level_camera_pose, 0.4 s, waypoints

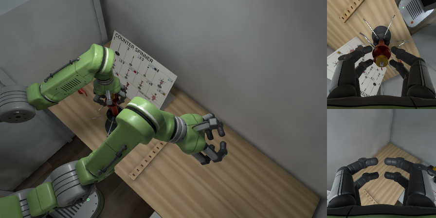R 192 537 164, 82 58 3, 3 0 -100, 11, tips 19 -14 130, 18 14 130, -18 14 131, -18 -14 131. L -147 780 405, 0 100 0, -98 0 -20, 41, tips 18 28 146, 18 -29 147, -18 -29 147, -18 28 147. Base. Camera 1938, 7 90 43, 100 -8 0
R548634291582558503503500400011t500500500i500500500m500500500r500500500 L463695351500600500402500480041t500500500i500500500m500500500r500500500 B500500500

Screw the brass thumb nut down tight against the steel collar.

L466695353500600500443500418041
